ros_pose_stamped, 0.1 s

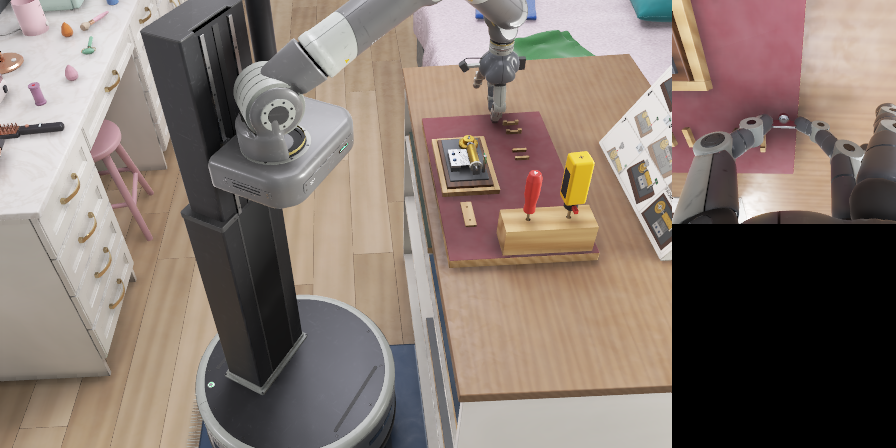R 325 607 52, 0 0 -100, -49 87 0, 28, tips 0 -27 175, 30 118 162, 0 24 177, -30 118 162. Base. Camera 776 -868 1066, -41 61 -68, 86 51 -6
pose: {position: {x: 0.3251, y: 0.6066, z: 0.0524}, orientation: {x: -0.252, y: 0.968, z: -0.002, w: 0.000}}
gripper: {position: 0.0283}
thumb: {thumb_x: 0.0000, thumb_y: -0.0272, thumb_z: 0.1754}
index: {index_x: 0.0303, index_y: 0.1184, index_z: 0.1624}
middle: {middle_x: 0.0000, middle_y: 0.0244, middle_z: 0.1774}
ring: {ring_x: -0.0303, ring_y: 0.1184, ring_z: 0.1625}
base: {forward: 0.0000, left: 0.0000, turn_left: 0.000}

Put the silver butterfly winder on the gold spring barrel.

pose: {position: {x: 0.3250, y: 0.6026, z: 0.0644}, orientation: {x: -0.242, y: 0.970, z: -0.002, w: 0.000}}
gripper: {position: 0.0138}
thumb: {thumb_x: 0.0000, thumb_y: -0.0136, thumb_z: 0.1710}
index: {index_x: 0.0303, index_y: 0.1102, index_z: 0.1685}
middle: {middle_x: 0.0000, middle_y: 0.0040, middle_z: 0.1699}
ring: {ring_x: -0.0303, ring_y: 0.1106, ring_z: 0.1683}
